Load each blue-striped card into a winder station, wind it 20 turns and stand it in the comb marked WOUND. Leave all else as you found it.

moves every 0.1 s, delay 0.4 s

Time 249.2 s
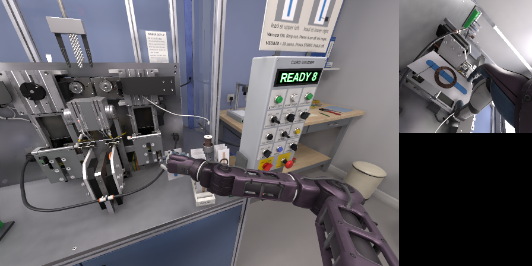C526 R476574351466500594406500466031t512510594i513569594m506538552r492536547l482535543e578576307 E480526

B499513500
B498521500
B498528500
B498534500
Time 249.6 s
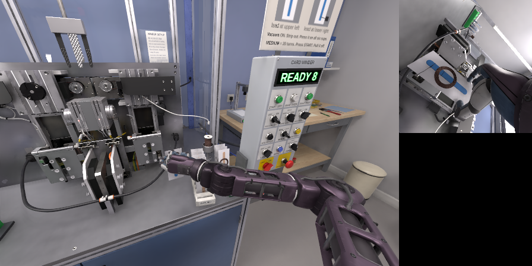C526 R476574351466500594406500466031t512510594i513569594m506538552r492536547l482535543e578576307 E480526

B497540500
B497546500
B497551500
B496555500
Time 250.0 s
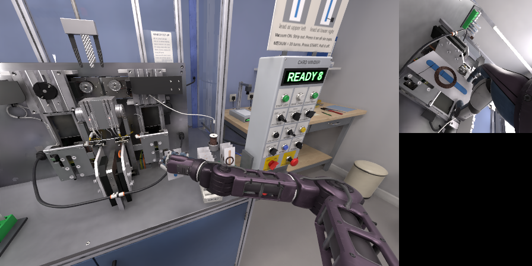C526 R476574351466500594406500466031t512510594i513569594m506538552r492536547l482535543e579576308 E480526

B496560500
B496564500
B495566500
B495568500
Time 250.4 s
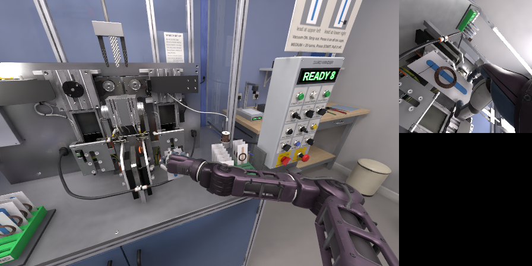C526 R476574351466500594406500466031t512510594i513569594m506538552r492536547l482535543e578576307 E480526

B495570500
B495571501
B495571501
B495571500
